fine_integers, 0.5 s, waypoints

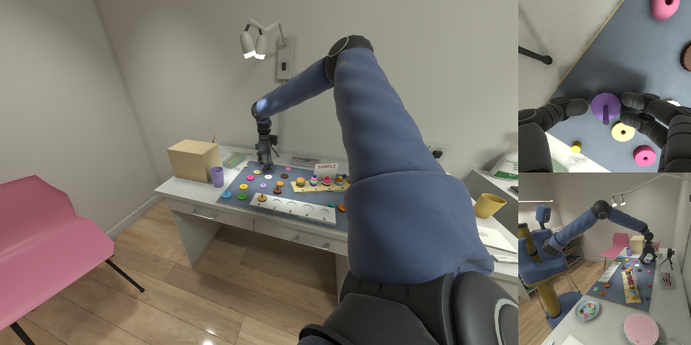R 841 -635 19, 0 0 -100, -95 31 0, 46, tips 0 -35 158, 15 34 160, -15 34 160. Base. Head -37 31. Camera 128 -61 535, 68 -52 -52, -60 -80 0
84114,-63502,1920,-18451,25373,28,4632,0,-3503,15836,1517,3368,16018,-1517,3389,16022,0,0,0,-6495,5401

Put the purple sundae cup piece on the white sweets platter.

84102,-63518,1851,-18387,25418,-2,3790,0,-3203,15836,1517,2868,16018,-1517,2889,16022,-9,3,2,-6467,5419
